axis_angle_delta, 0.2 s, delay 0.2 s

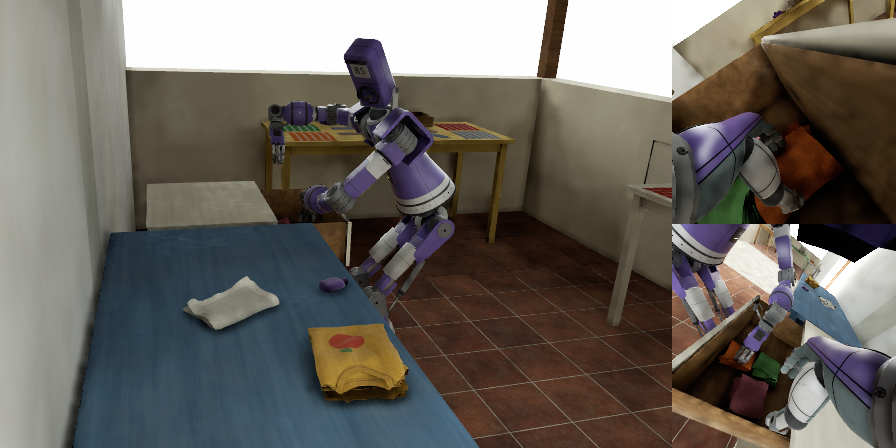R 403 -465 922, 0 0 -100, 9 100 0, 61, tips 15 9 124, 21 85 125, 4 85 125, -13 85 122. L 303 -233 644, -9 0 -100, -1 100 0, 71, tips 15 -4 124, 21 -90 126, 4 -91 125, -12 -91 122. Base. Camera 910 2246 1560, -27 -91 -32, -96 27 5

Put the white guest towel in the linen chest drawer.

right gripper: 6.1; thumb: 0.0 0.0 0.0; index: 0.0 0.0 0.0; middle: 0.0 0.0 0.0; ring: 0.0 0.0 0.0
left position: 0.2 0.1 1.7; gripper: 7.0; thumb: 0.0 0.0 0.0; index: 0.0 0.0 0.0; middle: 0.0 0.2 0.0; ring: 0.0 0.1 0.0
base: 0.0 0.0 0.0
